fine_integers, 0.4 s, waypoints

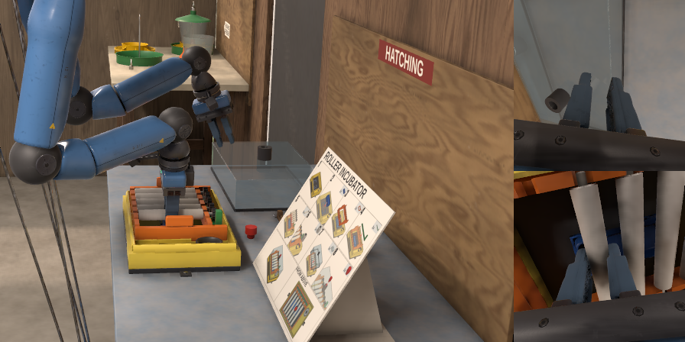R 321 -110 74, 6 23 -97, 25 94 24, 23. L 565 150 164, 37 -5 -93, -81 47 -35, 22. Base. Camera -321 -1832 710, 43 86 -28, 90 -43 5
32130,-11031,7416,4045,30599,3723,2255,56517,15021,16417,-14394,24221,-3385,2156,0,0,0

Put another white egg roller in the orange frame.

32134,-11034,7203,4048,30592,3723,3799,56517,15030,16413,-14395,24222,-3386,2156,3,3,1
